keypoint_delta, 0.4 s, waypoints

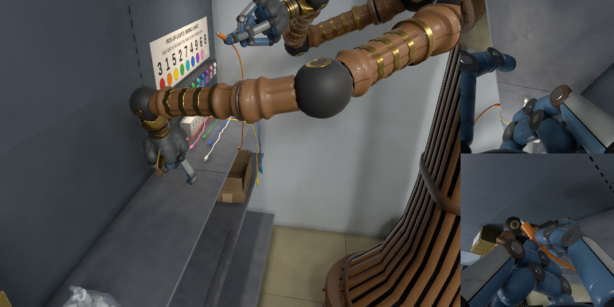R -9 183 1007, -90 33 -29, 35 94 -1, 0, tips 0 28 137, 10 0 178, 0 -24 92, -11 0 179. L -187 536 886, 10 92 39, -70 34 -63, 0, tips 0 -29 136, 52 0 177, 0 22 87, -53 0 178. Base. Camera 1641, -2 48 88, 100 5 0

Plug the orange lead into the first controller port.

R521428495498487499496487498t500507487i486501491m500501512r515498491 L500500500t500495492i501500501m500500504r499500501 B500500500
